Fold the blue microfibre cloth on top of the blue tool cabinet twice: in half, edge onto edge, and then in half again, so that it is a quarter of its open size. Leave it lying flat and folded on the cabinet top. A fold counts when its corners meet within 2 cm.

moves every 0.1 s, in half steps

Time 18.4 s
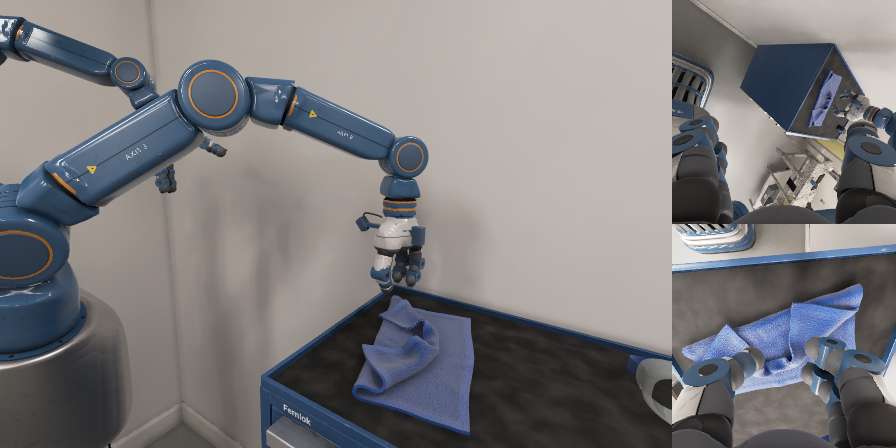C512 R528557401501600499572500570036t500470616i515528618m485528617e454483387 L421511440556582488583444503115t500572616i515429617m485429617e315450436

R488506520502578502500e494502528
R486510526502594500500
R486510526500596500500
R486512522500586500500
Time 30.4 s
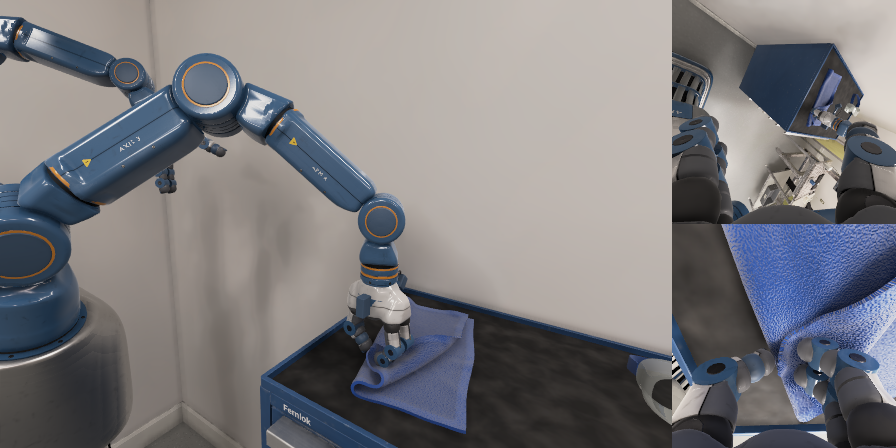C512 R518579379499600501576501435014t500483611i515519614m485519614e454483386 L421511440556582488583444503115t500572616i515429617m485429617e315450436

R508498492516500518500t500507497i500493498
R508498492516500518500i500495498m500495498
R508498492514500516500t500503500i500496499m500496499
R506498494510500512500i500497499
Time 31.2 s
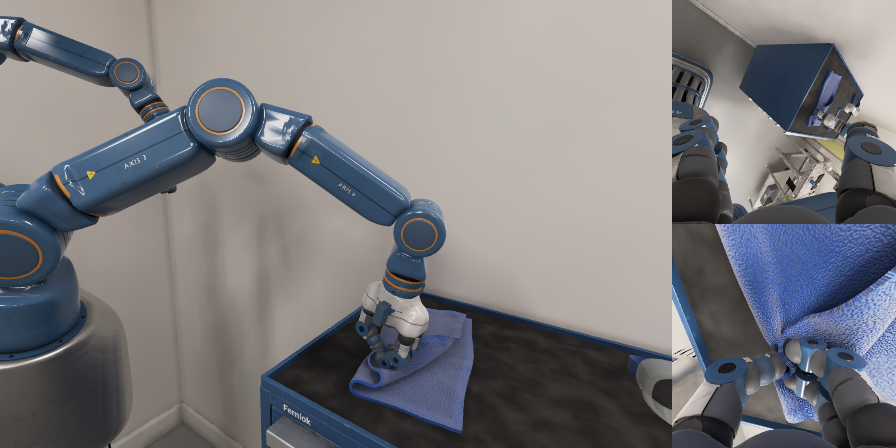C512 R520579377483597515574523437000t500490609i515511612m485510612e461491379 L421511440556582488583444503115t500572616i515429617m485429617e315450436

Ri500496499m500497499
Rt500505498m500496499
Ri500496498
Rm500496498
R500496500t500506497i500495498m500495498
R502486498i500495497
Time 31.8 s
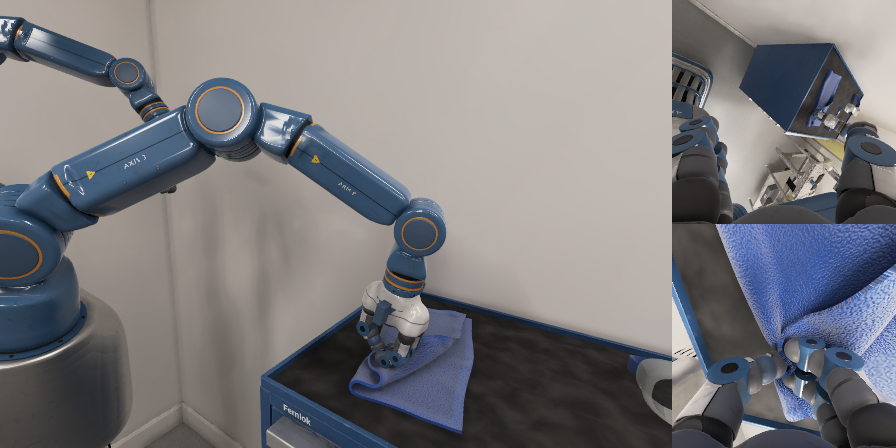C512 R520578377483597515574523437000t500491611i515510613m484509613e461491379 L421511440556582488583444503115t500572616i515429617m485429617e315450436

R504476496m500495497
R508468492t500506496i500494497m500494497
R512464488
R508476490t500506496
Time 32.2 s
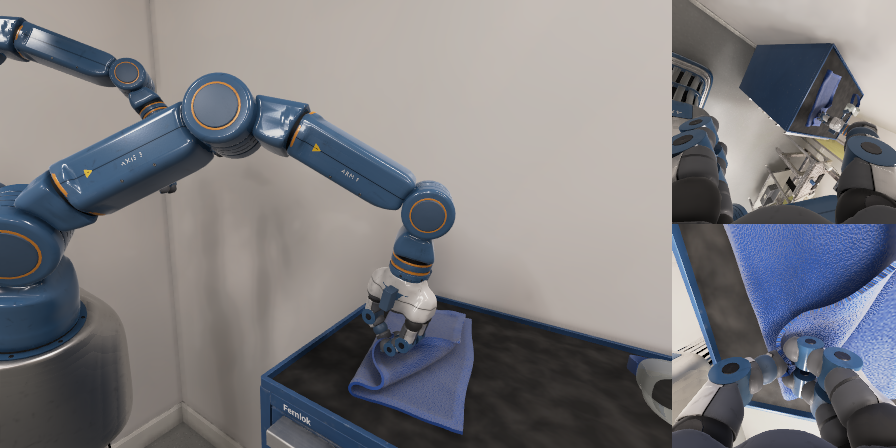C512 R522572375483597515574523437000t500491611i516509613m484509613e460490378 L421511440556582488583444503115t500572616i515429617m485429617e315450436

Rt500507496
Rm501494496
Rt500507495i499494496
R500500500t500507495m501493496
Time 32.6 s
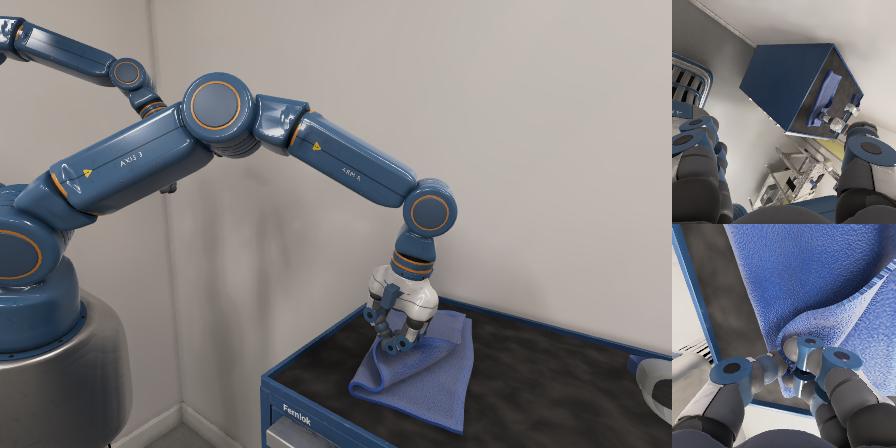C512 R522571375483597515574523437000t500492611i516509614m484509614e460490378 L421511440556582488583444503115t500572616i515429617m485429617e315450436

hold
hold
R506492490496508498500
R512484478494514496500
R516482468492518494500
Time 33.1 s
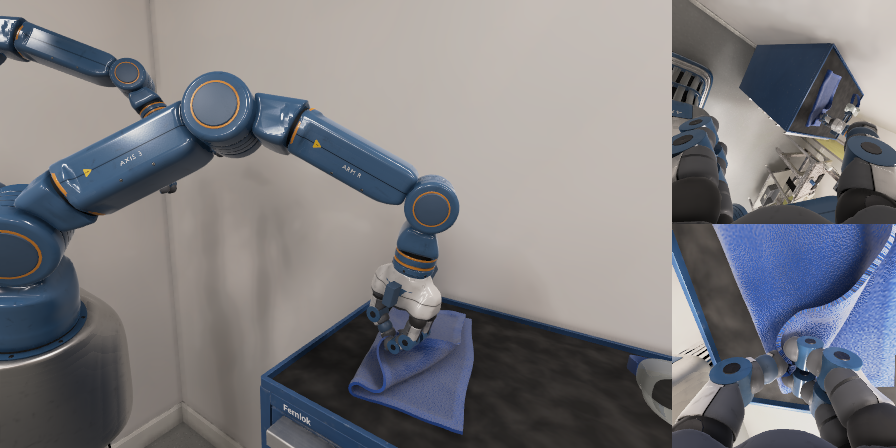C512 R523570373484598514572521433000t500492611i516509614m484508614e460490377 L421511440556582488583444503115t500572616i515429617m485429617e315450436

R518486462492518494500
R522490456492520494500i499493496
R526498450492520492500
R526508450492520492500
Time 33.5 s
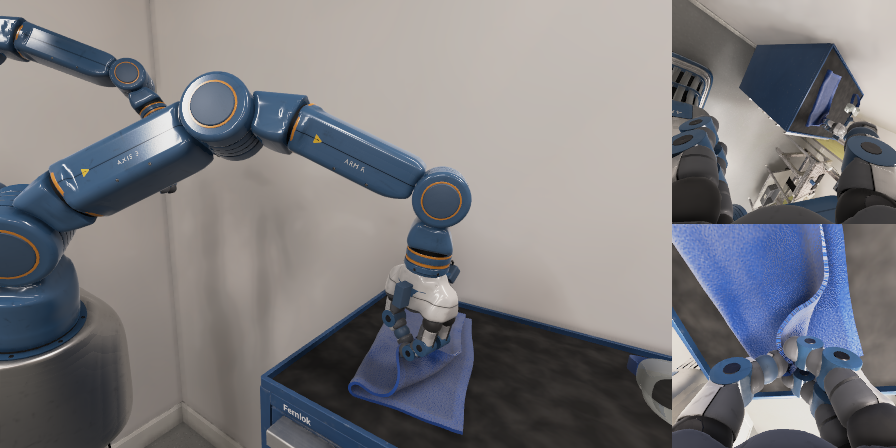C512 R529568363492599509561512421000t500492611i516509614m484508614e461491375 L421511440556582488583444503115t500572616i515429617m485429617e315450436

R524516452490522494500t500508495
R520524460490520494500
R516530468492518494500
R510530478492518494500
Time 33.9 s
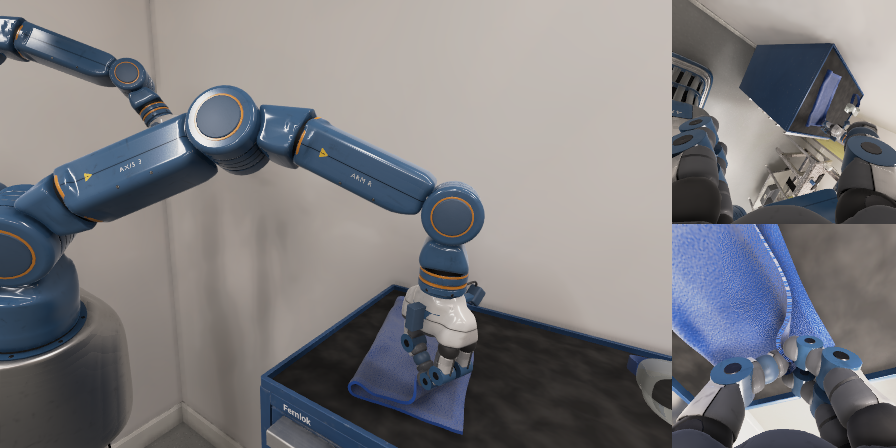C512 R533573354497600503548504412000t500492611i516509614m484509614e464496373 L421511440556582488583444503115t500572616i515429617m485429617e315450436

R508526484492516494500m501492495
R504516492496510496500
R500504498
hold
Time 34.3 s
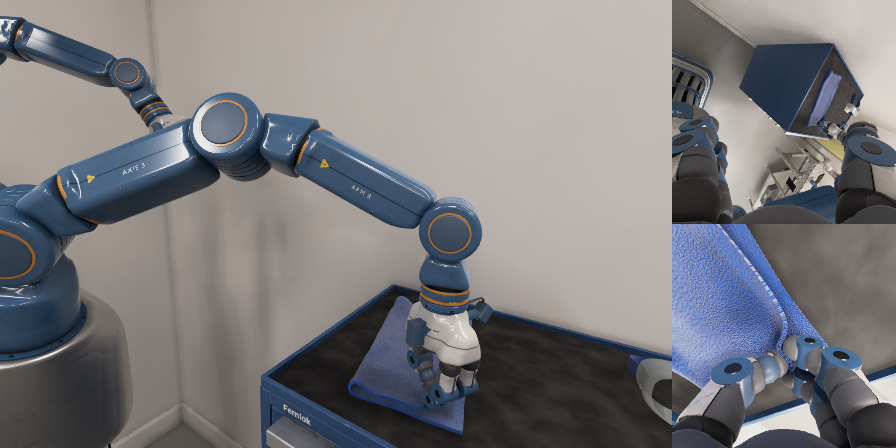C512 R534577352500600500541500409000t500492611i516509614m484509614e464497374 L421511440556582488583444503115t500572616i515429617m485429617e315450436

hold
R500500498
R502500494t500504497i499496497m501496497
R504500492t500494502i499505501m501504501
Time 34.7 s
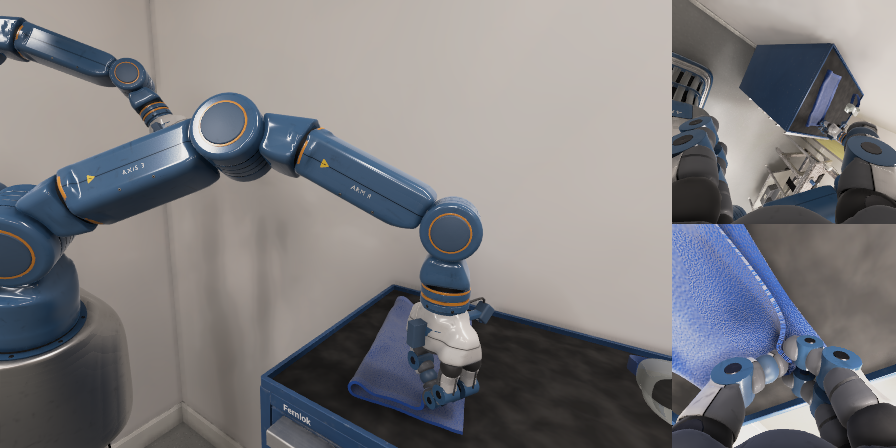C512 R535576351500600500541500409000t500492611i517509614m484509614e464497373 L421511440556582488583444503115t500572616i515429617m485429617e315450436

R504498492t500490504i499508503m501507503
R502498490t500483504i498514503m501514503
R504498490t500490504i499508503m501508503
R506496488t500490502i499509502m500510502
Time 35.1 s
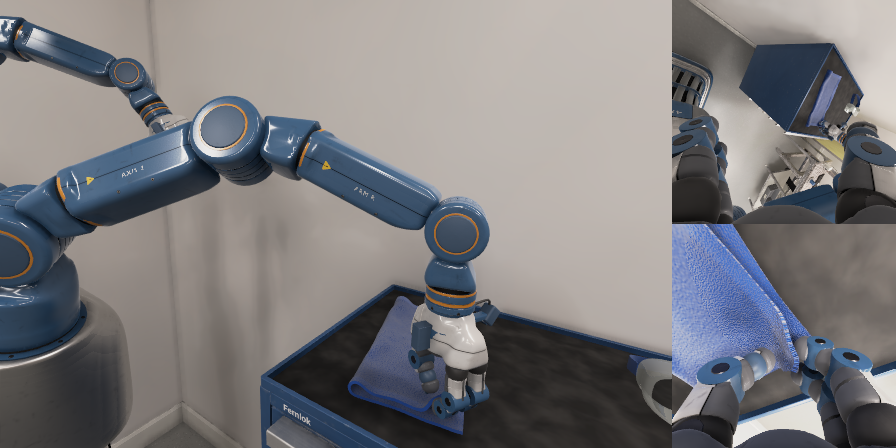C512 R536576349500600500541500409016t500479616i515519617m485519617e465499372 L421511440556582488583444503115t500572616i515429617m485429617e315450436

R506492484t500493501i500508501m500508501
R506486482t500494500i500506500
R506478484
R504460490
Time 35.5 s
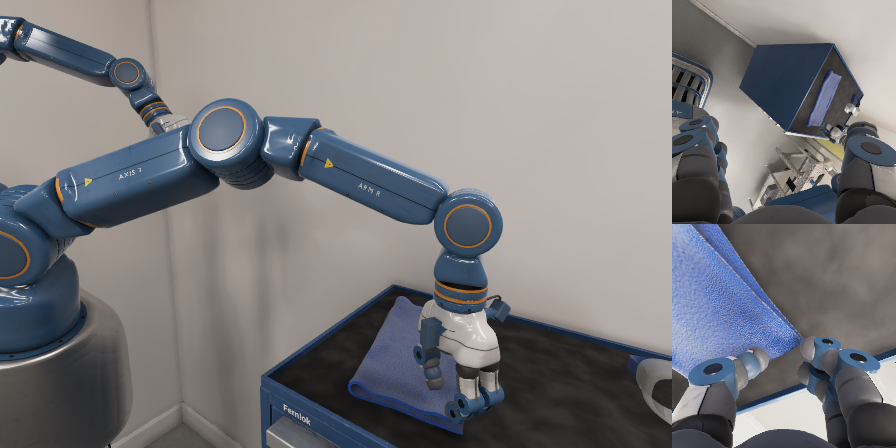C512 R537572346500600500541500409029t500473616i515525617m485525618e466500369 L421511440556582488583444503115t500572616i515429617m485429617e315450436

R500446496500494500500
R500454500500466500500e494486500
R498472502500436500500
R494480502500414500500
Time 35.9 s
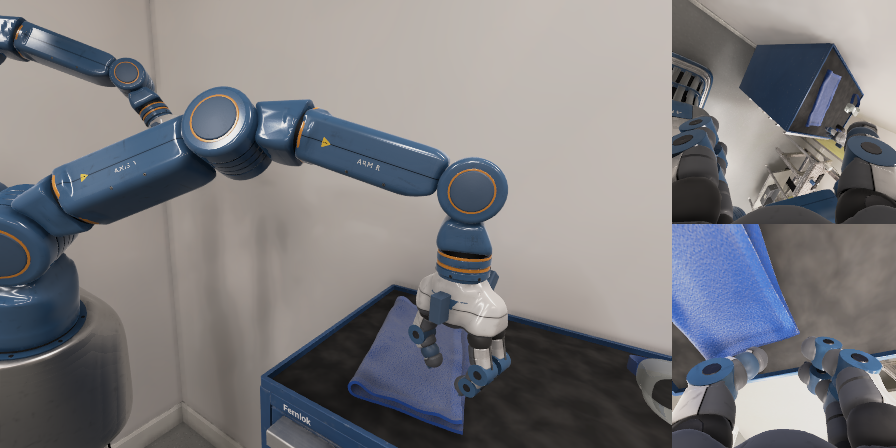C512 R537564346500600500569500428030t500473616i515525617m485526618e464496369 L421511440556582488583444503115t500572616i515429617m485429617e315449436

R490478502500404500500
R486482504500416500500
R486488504500432500500
R486492504500440500500
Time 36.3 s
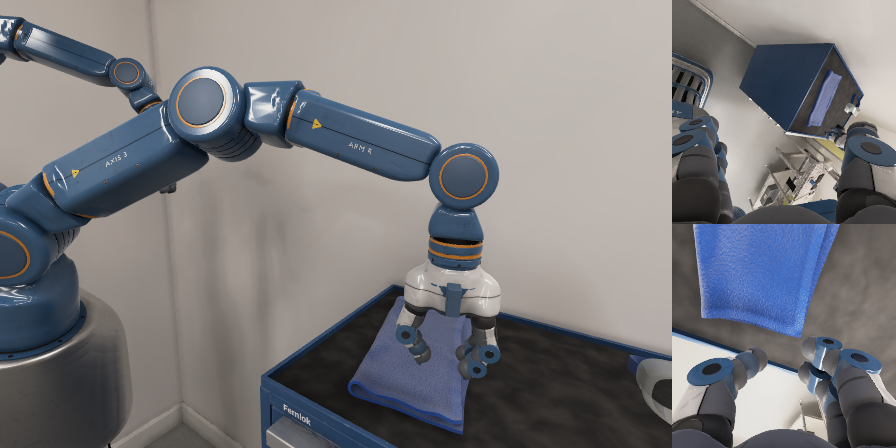C512 R534560347500600500598500480030t500473616i515525617m485526618e461491367 L421511440556582488583444503115t500572616i515429617m485429617e315450436

R486492504500442500500
R484494504500442500500
R484496504500442500500
R484498506500442500500
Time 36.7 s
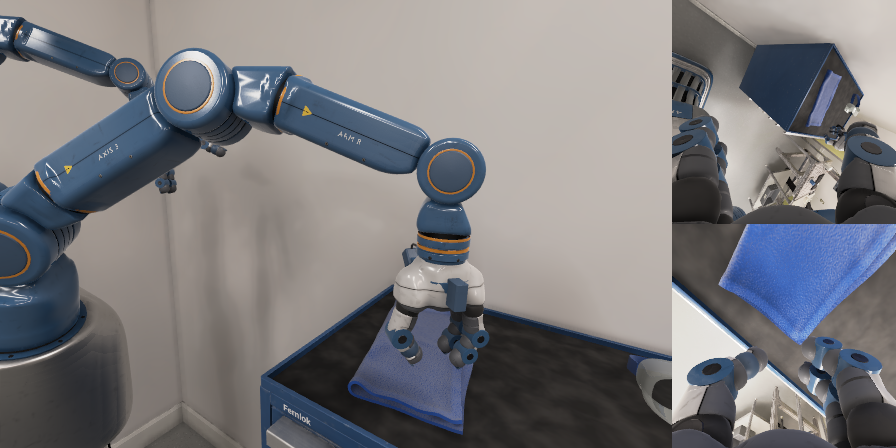C512 R531559348500600500597500524030t500473616i515525617m485526618e458486366 L421511440556582488583444503115t500572616i515429617m485429617e315450436

R482500506500438500500
R476500506500422502500
R472500508500408500500
R472504508500410500500
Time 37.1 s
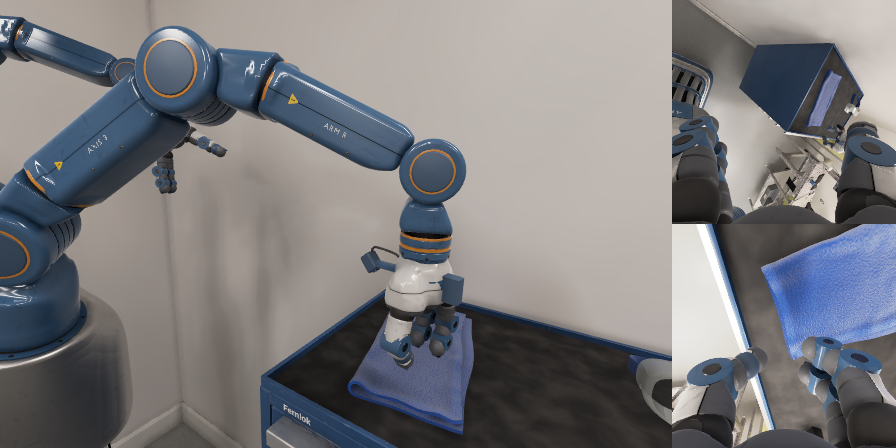C512 R525560349500600500565500576030t500473616i515525617m485526618e454480364 L421511440556582488583444503115t500572616i515429617m485429617e315450436

R474504508500422500500
R478504506500454500500
R482504504500484500500
R490502504
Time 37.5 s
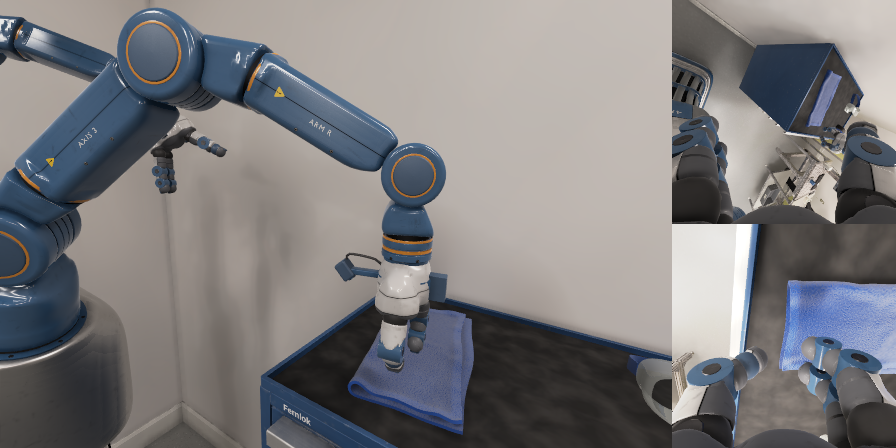C512 R521561351500600500541500591030t500473616i515525617m485526618e451476362 L421511440556582488583444503115t500572616i515429617m485429617e315450436

hold
hold
R508522512504502498500
R516544524508504496500
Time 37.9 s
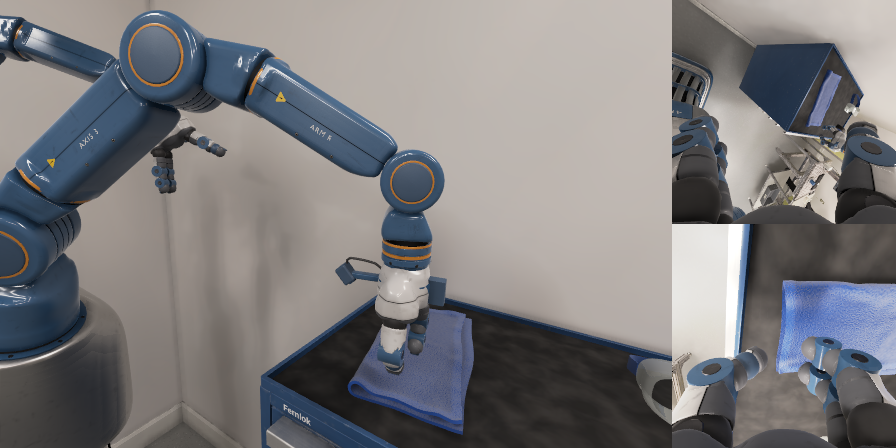C512 R522562352501600501541498591030t500473616i515525617m485526618e451477362 L421511440556582488583444503115t500572616i515429617m485429617e315449436

R520558526508504496500
R518562522506504496500
R510558516506504498500
R506546510e518526508
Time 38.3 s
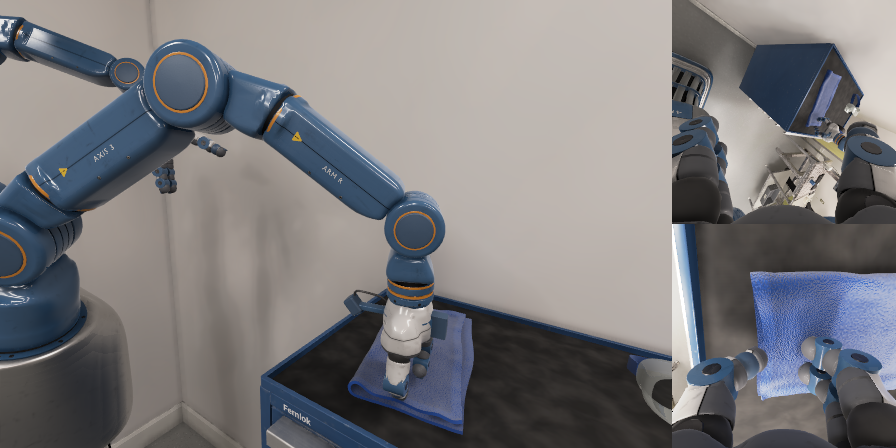C512 R525577357503600507544492589030t500473616i515525617m485526618e457483363 L421511440556582488583444503115t500572616i515429617m485429617e315450436

R502532504
R500520502
R500510500
Rt500502500i500498500m500497499
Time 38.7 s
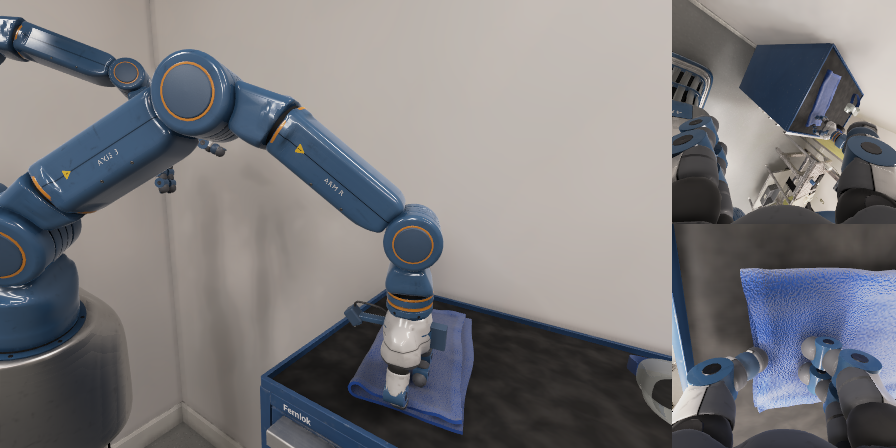C512 R525580357503600507544492589029t500473616i515525617m485526618e458486364 L420511440556582488583444503115t500572616i515429617m485429617e315450436

R502508504t500502499
R502508506t500508497i500494498m500492497
R502506508t500513494i500489495m500488495
R504506508t500514493i500488494m500487494
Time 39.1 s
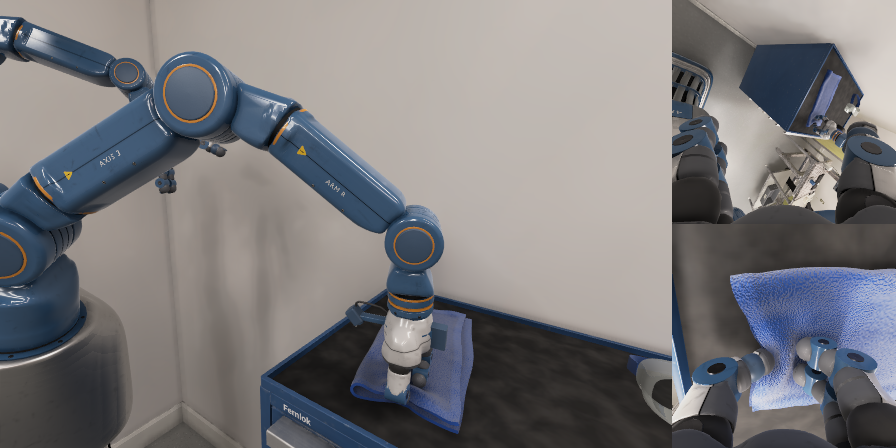C512 R526580359503600507544492589013t500482612i515519615m485518615e459486365 L421511440556582488583444503115t500572616i515429617m485429617e315450436

R504504508m500489495
R502502506t500507497i500493498
R502502506
R504502506
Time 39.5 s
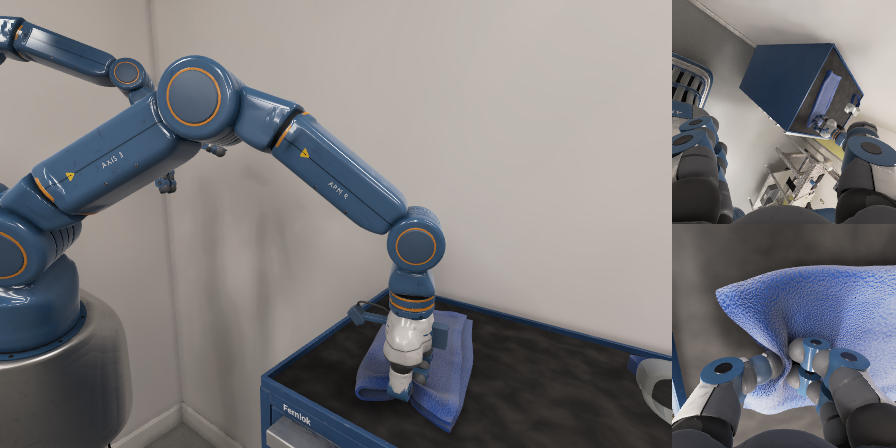C512 R527581360503600507544492589003t500487610i515513613m485513613e459487365 L420511440556582488583444503115t500572616i515429617m485429617e315450436

R504502508t500505498i500495498m500494498
R504502508
R502502506
R500500504t500506497i500495497m499494497
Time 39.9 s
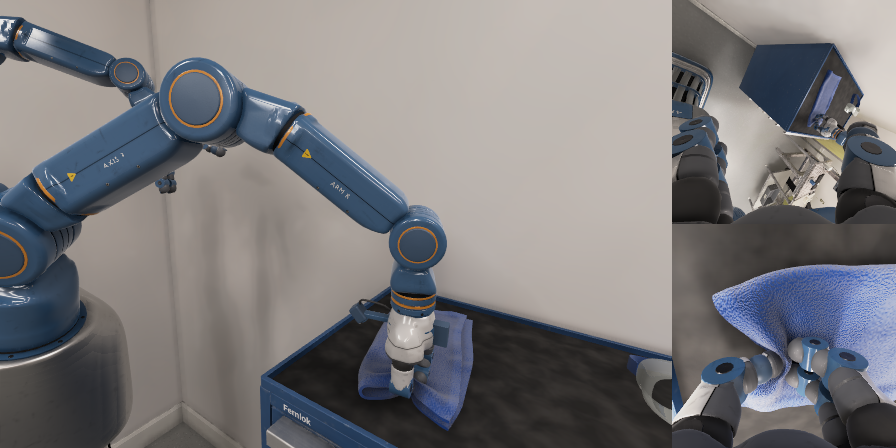C512 R527581361503600507544492589002t500487611i515513613m485512613e459488366 L421511440556582488583444503115t500572616i515429617m485429617e315450436

R500492504
R502480506m499494497
R508466514i500494497
R512456522t500506496m500493496
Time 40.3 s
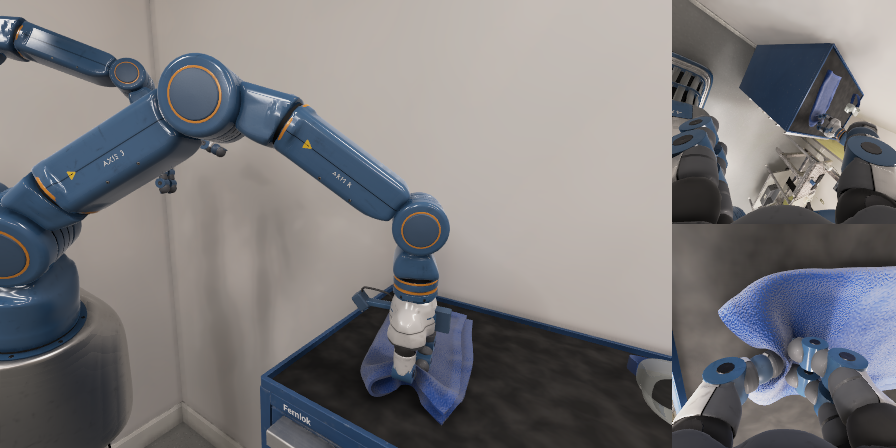C512 R529575363503600507544492589002t500488611i515512613m485512614e459486367 L421511440556582488583444503115t500572616i515429617m485429617e315450436

R514454530
R516456534i500494497
R512474524t500507496
R504492508
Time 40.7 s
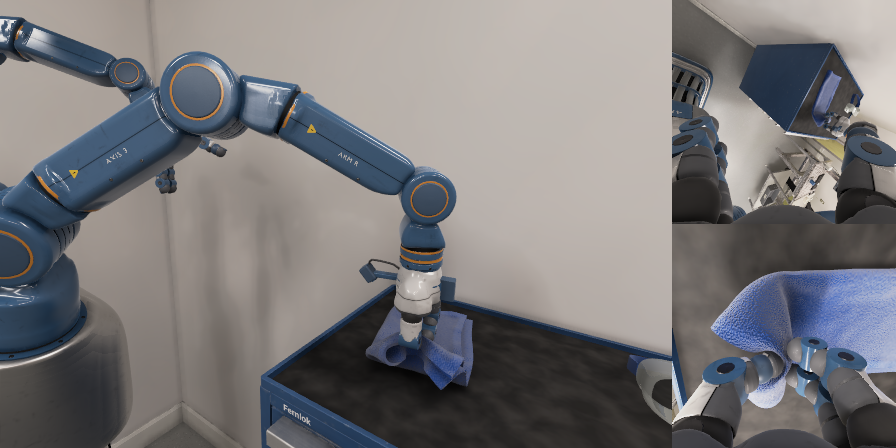C512 R531568369503600507544492589001t500488611i515512614m485512614e458485369 L421511440556582488583444503115t500572616i515429617m485429617e315450436

Rm500493496
Ri500494496m500492496
hold
hold
Ri500493496
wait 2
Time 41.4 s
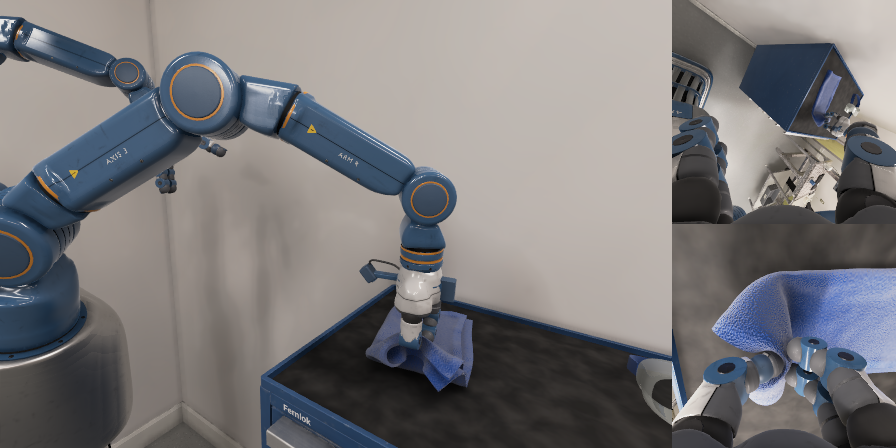C512 R531568369503600507544492589001t500488611i515512614m485512614e458485369 L421511440556582488583444503115t500572616i515429617m485429617e315450436

R506482516498498496500t500508495
R514466532494498492500
R518458550492498490500
R524460564492498490500
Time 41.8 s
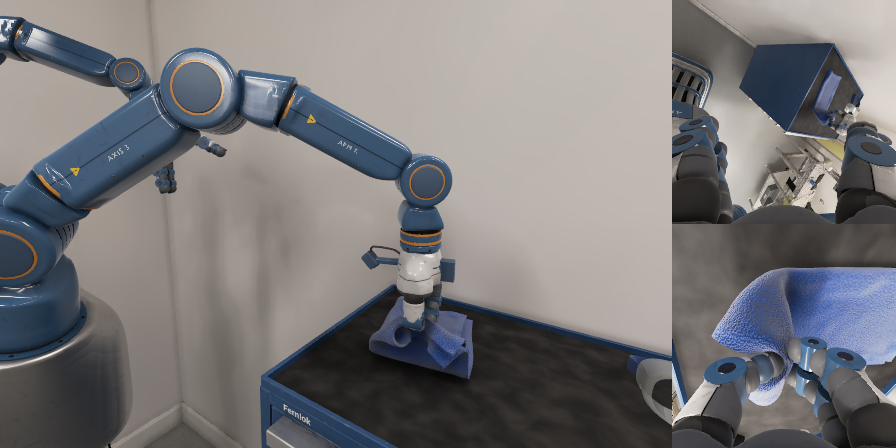C512 R534562376508600504543493590001t500488612i515512614m485512615e456483373 L421511440556582488583444503115t500572616i515429617m485429617e315450436

R529474576490496490500m500492495
R531492584490496490500
R531512586492498490500
R529532582492498488500
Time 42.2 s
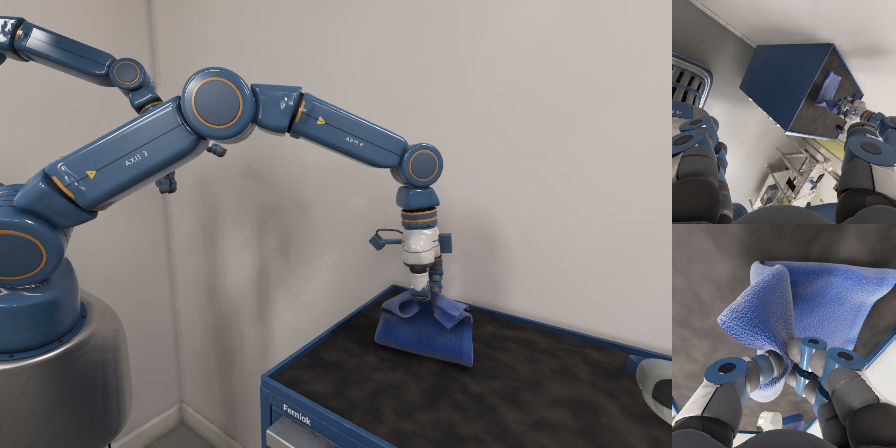C512 R540560394515599497540496591001t500488612i515512614m485512615e458488384 L421511440556582488583444503115t500572616i515429617m485429617e315450436

R525548570492496488500
R520554558492496490500
R514554540492496490500
R510546528492498490500
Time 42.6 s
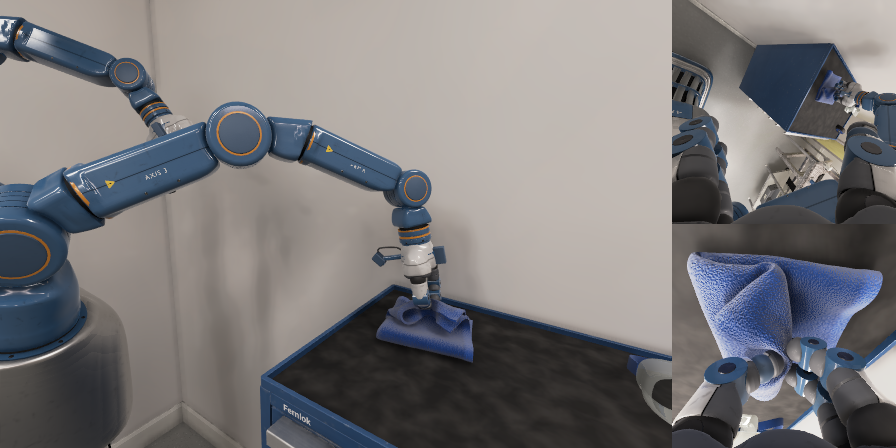C512 R545570406522597492538499593001t500488611i515512614m485512615e460497393 L421511440556582488583444503115t500572616i515429617m485429617e315450436

R506526514
hold
hold
hold
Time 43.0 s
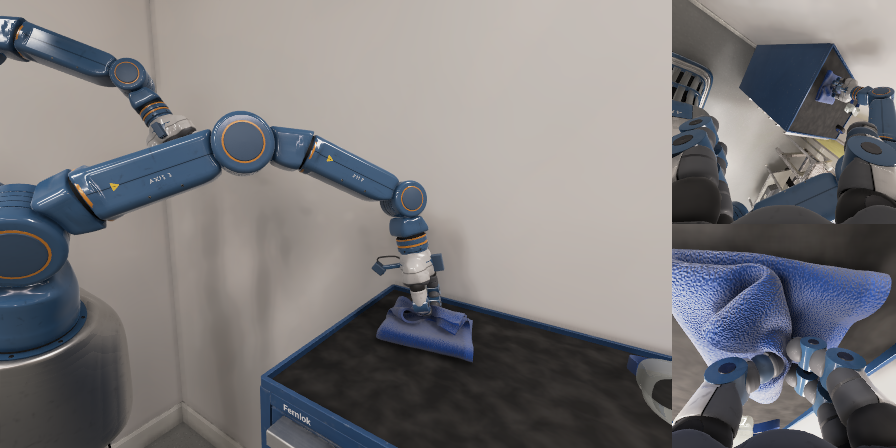C512 R546575409526596489537500593001t500488611i515512614m485512615e461499396 L421511440556582488583444503115t500572616i515429617m485429617e315450436

hold
R500500500500498500500
hold
R502498504
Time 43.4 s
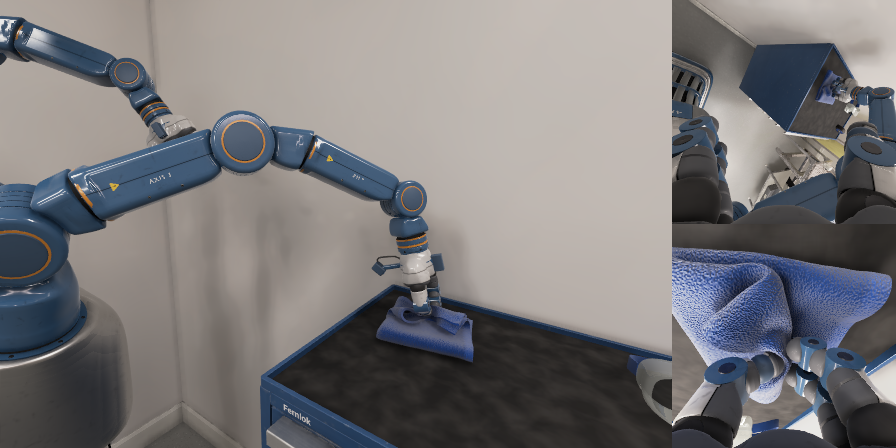C512 R546575409526596490537500593001t500488611i515512614m485512615e461499395 L421511440556582488583444503115t500572616i515429617m485429617e315450436

R502496508t500506496i500494497m500493496
R502496508t500501500i500499500m500498499
R502498506t500492504i500507503m500507502
R502498506t500489504i500509503m500509502
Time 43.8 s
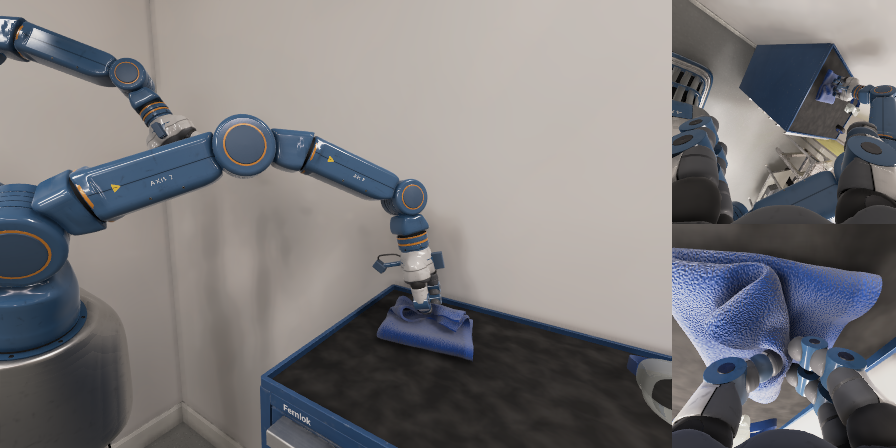C512 R547574410526596490537500593006t500485613i515514615m485514616e461500396 L421511440556582488583444503115t500572616i515429617m485429617e315450436

R502498508502500500500t500487504i500512503m500511503
R504498508504500498500t500489502m500510502
R506496512508500496500t500494501i500506501m500506501
R508492518514498494500i500503500
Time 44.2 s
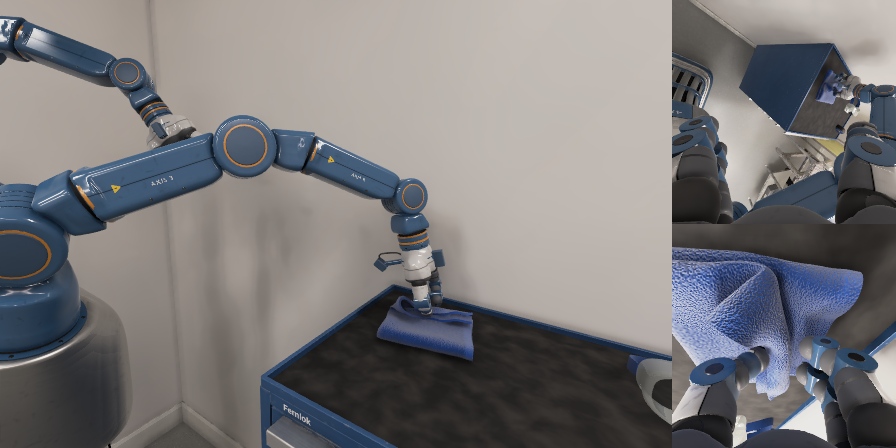C512 R548574412527596493537497593026t500475616i515523618m485523618e461501396 L421511440556582488583444503115t500572616i515429617m485429617e315450436

R508492522520496492500
R510490524522496490500
R510484522520498492500
R508476522518498492500
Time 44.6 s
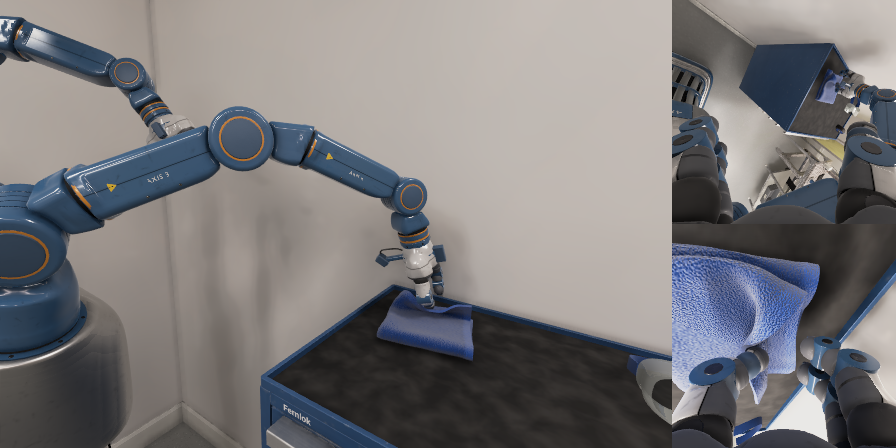C512 R550571418533594510534479592028t500474616i515524617m485524618e461497392 L421511440556582488583444503115t500572616i515429617m485429617e315450436

R504468516514498494500
R502458504
R498448494498500502500t500497500i500503500m500503500
R494438486490500504500
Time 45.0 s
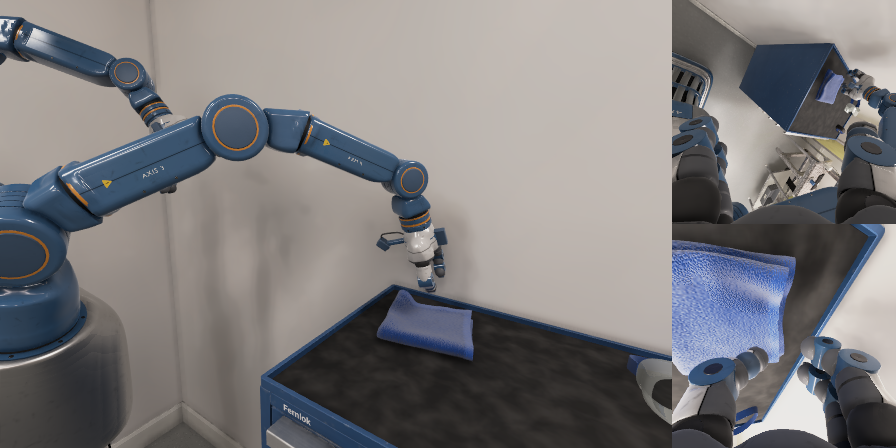C512 R550561419534593512533476591030t500473616i515525617m485525618e459493390 L421511440556582488583444503115t500572616i515429617m485429617e315450436

R490432478484502508500t500495500i500505500m500505500
R486430468478504510500t500491500i500509500m500509500
R484434458478504510500t500487500i500514500m500514500
R480440452480504508500
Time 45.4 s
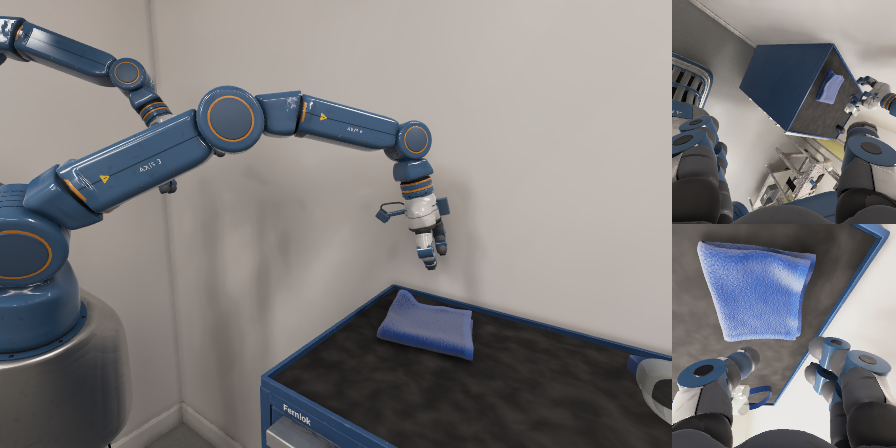C512 R547546411528596497536492593048t500464616i515534618m485534618e458490391 L421511440556582488583444503115t500572616i515429617m485429617e315450436

R480452454484502506500
R484468462488502504500
R490482474
R496492488498500502500
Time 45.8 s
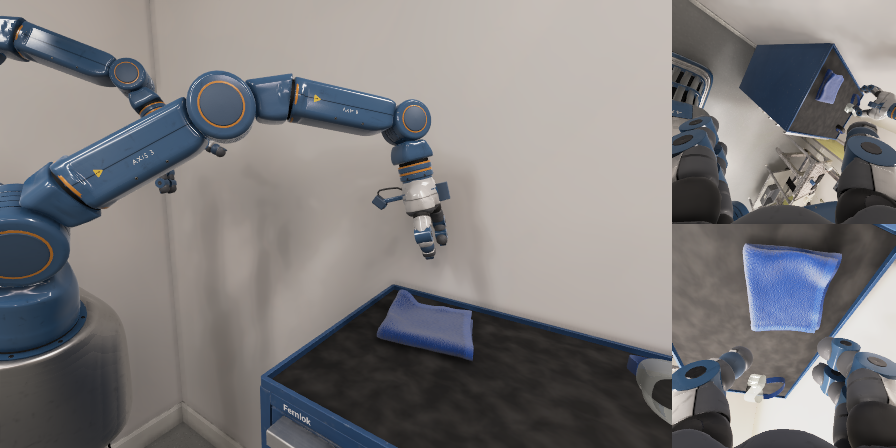C512 R544540404526596490537500593059t500459616i515540617m485540618e455486390 L421511440556582488583444503115t500572616i515429617m485429617e315450436

hold
hold
hold
hold
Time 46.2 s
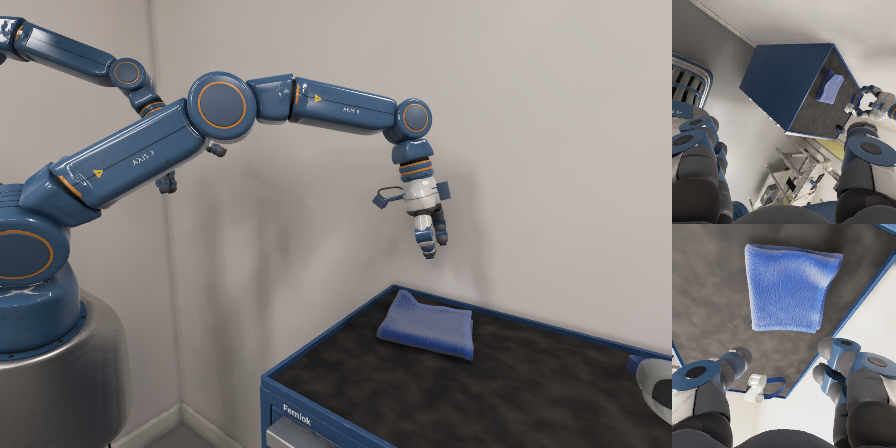C512 R544540404525596490537500593059t500458616i515541617m485541618e455486389 L421511440556582488583444503115t500572616i515429617m485429617e315450436

hold
hold
hold
hold
